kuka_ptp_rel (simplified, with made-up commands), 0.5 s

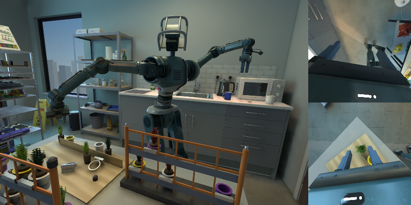R joints 80 129 -136 55 99 -63 114, -260 -711 149, -50 8 -86, 13 99 2, 50. L joints -21 125 33 89 122 -97 18, 419 405 485, 0 0 -100, 0 -100 0, 110. Torso joints 482. Base. Camera 760 -928 482, -68 70 -22, 71 70 3

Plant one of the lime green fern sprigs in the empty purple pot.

R: PTP_REL {A1 2.97, A2 1.24, A3 -0.93, A4 -0.90, A5 -3.16, A6 0.29, A7 1.33}
L: PTP_REL {A1 -0.05, A2 -0.39, A3 -0.22, A4 0.61, A5 -0.31, A6 0.47, A7 0.22}
SET_torso({t1 4.2})
